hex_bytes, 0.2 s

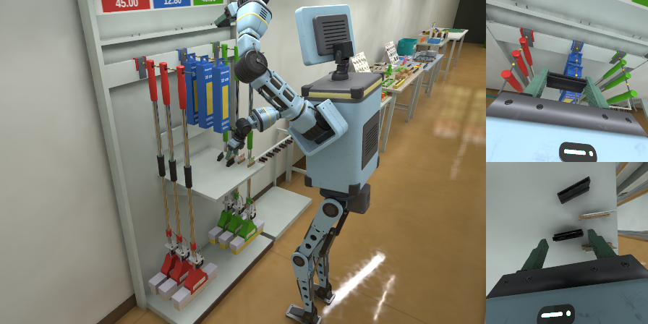R -63 895 1799, -33 92 19, 51 0 86, 76. L -82 160 1595, -69 50 53, 61 0 79, 67. Base. Camera 961, 0 46 89, 100 0 0

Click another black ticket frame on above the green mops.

7FA7FF8898167F18094E28008008008008008007AB800800800
